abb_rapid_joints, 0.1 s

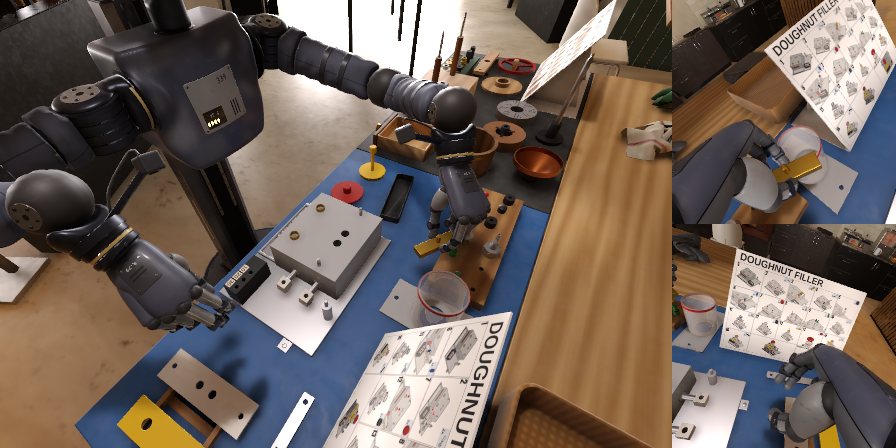R joints 86 87 -74 126 78 -64 59, 470 -315 217, 5 31 -95, 99 -17 0, 30, tips 14 24 124, 24 69 125, 7 69 125, -10 40 66, -22 39 60. L joints 74 16 -57 68 66 -70 20, 676 10 171, -11 -23 -97, -89 46 0, 7, tips 15 -32 124, 15 -63 125, 7 -45 63, -10 -43 56, -22 -42 51. Torso joints 621. Base. Camera 762 -371 625, -43 50 -75, 80 60 -5
T_ROB_R: MoveAbsJ [86.3,86.6,-73.6,126.4,77.7,-64.5,59.3], vmax, fine, tool0;
T_ROB_R: g_MoveTo 30.4;
T_ROB_R: Set_thumb [14.2,23.9,123.8];
T_ROB_R: Set_index [24.1,69.2,125.3];
T_ROB_R: Set_middle [6.6,69.4,125.1];
T_ROB_R: Set_ring [-9.7,40.1,65.9];
T_ROB_R: Set_little [-21.5,39.0,59.6];
T_ROB_L: MoveAbsJ [74.3,16.3,-56.8,67.8,66.3,-69.8,19.9], vmax, fine, tool0;
T_ROB_L: g_MoveTo 7.2;
T_ROB_L: Set_thumb [14.8,-31.7,123.8];
T_ROB_L: Set_index [15.3,-62.9,124.5];
T_ROB_L: Set_middle [6.6,-44.9,62.8];
T_ROB_L: Set_ring [-9.8,-42.6,55.7];
T_ROB_L: Set_little [-21.9,-41.6,50.8];
Set_torso [621.1];
Set_base [0.0,0.0,0.0];

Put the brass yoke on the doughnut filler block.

T_ROB_R: MoveAbsJ [86.5,86.6,-73.5,126.4,78.0,-64.8,59.2], vmax, fine, tool0;
T_ROB_R: Set_thumb [14.4,24.4,123.9];
T_ROB_R: Set_little [-21.7,39.1,59.3];
T_ROB_L: MoveAbsJ [73.7,15.1,-57.5,73.7,70.9,-71.8,15.4], vmax, fine, tool0;
T_ROB_L: g_MoveTo 0.0;
T_ROB_L: Set_thumb [16.9,-50.6,117.6];
T_ROB_L: Set_index [18.2,-45.4,117.8];
T_ROB_L: Set_middle [6.6,-44.6,63.0];
T_ROB_L: Set_ring [-10.7,-42.3,55.9];
T_ROB_L: Set_little [-21.4,-41.1,51.5];
Set_torso [619.2];
Set_base [0.1,0.0,0.0];
